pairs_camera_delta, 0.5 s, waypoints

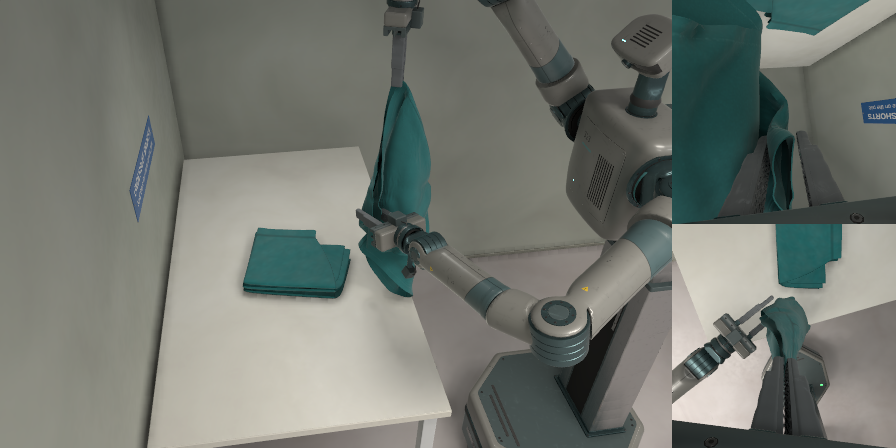R 137 -322 1300, 1 80 60, 29 -58 76, 3. L 79 -31 1494, -49 -35 80, -87 31 -39, 30. Base. Camera 2007, -1 -80 -60

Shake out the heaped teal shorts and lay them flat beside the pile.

R: position x=+0 y=+0 z=-1 grip=+1 | L: position x=+6 y=+9 z=+0
